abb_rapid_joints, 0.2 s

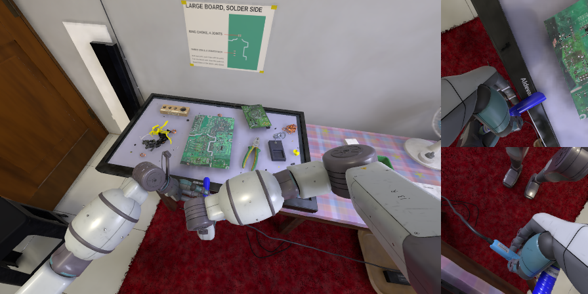R joints 90 20 -112 109 42 -75 -69, 469 40 523, 68 -8 -72, -72 10 -69, 13, tips 20 42 153, 31 75 154, 6 76 155. L joints 35 35 -27 114 58 -80 123, 530 73 616, -3 -92 -39, -3 -38 92, 28, tips 21 -33 153, 29 -81 155, 5 -81 154. Torso joints 372. Base. Head 0 52. Camera 229 0 1315, 62 0 -78, 0 -100 0
T_ROB_R: MoveAbsJ [89.5,19.9,-112.3,109.4,41.8,-74.7,-68.7], vmax, fine, tool0;
T_ROB_R: g_MoveTo 12.8;
T_ROB_R: Set_thumb [20.2,42.1,152.6];
T_ROB_R: Set_index [30.7,74.6,154.3];
T_ROB_R: Set_middle [6.4,76.0,155.0];
T_ROB_L: MoveAbsJ [35.2,35.1,-27.1,113.8,57.7,-80.4,122.6], vmax, fine, tool0;
T_ROB_L: g_MoveTo 27.5;
T_ROB_L: Set_thumb [20.7,-33.4,152.7];
T_ROB_L: Set_index [29.3,-81.5,154.5];
T_ROB_L: Set_middle [5.2,-81.1,154.4];
Set_torso [371.6];
Set_base [0.0,0.0,0.0];
Set_head [-0.1,51.7];

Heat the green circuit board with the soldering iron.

T_ROB_R: MoveAbsJ [90.0,20.2,-111.0,107.4,46.6,-73.3,-71.2], vmax, fine, tool0;
T_ROB_R: g_MoveTo 0.0;
T_ROB_R: Set_thumb [24.6,71.2,141.5];
T_ROB_R: Set_index [29.5,55.7,147.1];
T_ROB_R: Set_middle [6.6,64.3,150.0];
T_ROB_L: MoveAbsJ [35.3,35.0,-27.2,113.5,57.8,-80.4,122.5], vmax, fine, tool0;
T_ROB_L: g_MoveTo 35.9;
T_ROB_L: Set_thumb [20.8,-30.9,152.7];
T_ROB_L: Set_index [29.3,-86.8,154.6];
T_ROB_L: Set_middle [5.2,-87.4,154.4];
Set_base [-0.1,0.1,0.0];
